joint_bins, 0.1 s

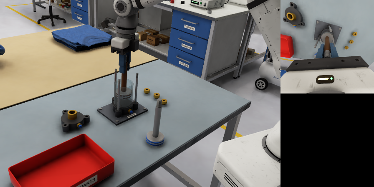R joints -38 32 87 0 62 0, 519 362 184, 0 -1 -100, 61 -79 0, 20. Torso joints 480. Camera -327 716 611, 77 -39 -50, -41 -91 7

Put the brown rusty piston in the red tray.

128 125 123 128 136 128 0 128
